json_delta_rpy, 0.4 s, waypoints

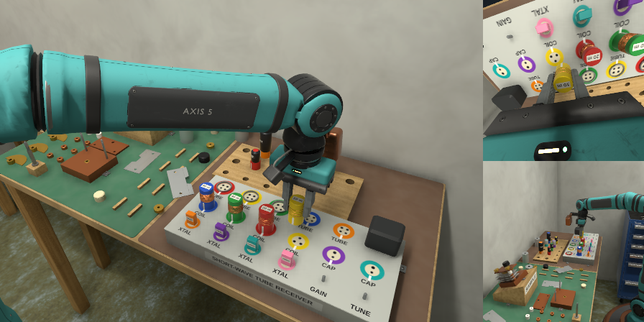R 607 -213 119, 1 0 -100, -27 96 0, 31. Camera 187 -498 598, 55 58 -59, 72 -69 -1

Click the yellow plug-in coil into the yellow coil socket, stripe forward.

{"arm": {"position": {"x": -12.8, "y": -23.3, "z": -17.5}, "rotation": {"roll": 0.0, "pitch": 0.3, "yaw": 1.8}, "grip": 0.00}}
